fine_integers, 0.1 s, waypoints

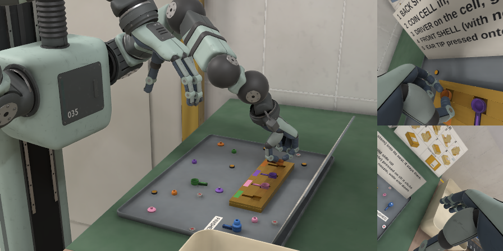R 529 -190 278, 0 0 -100, 100 0 0, 81, tips 13 -10 103, 18 89 104, 3 90 105, -11 90 102. L 584 144 31, -8 -8 -99, -47 -87 11, 5, tips 15 -26 91, 15 -50 92, 5 -37 56, -8 -35 50. Base. Camera 1019 -879 549, -52 78 -36, 84 55 -1
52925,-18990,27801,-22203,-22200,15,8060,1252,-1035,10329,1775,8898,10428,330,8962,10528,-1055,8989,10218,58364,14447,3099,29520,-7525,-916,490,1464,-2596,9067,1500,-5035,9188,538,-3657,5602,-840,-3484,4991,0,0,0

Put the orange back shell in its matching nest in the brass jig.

52913,-19023,27789,-22211,-22210,12,8060,1251,-1033,10330,1776,8897,10428,329,8961,10529,-1056,8988,10219,58500,15048,3048,29682,-6793,-910,0,1546,-2926,8863,1600,-4652,8993,535,-3659,5592,-838,-3487,4984,-38,-17,-2
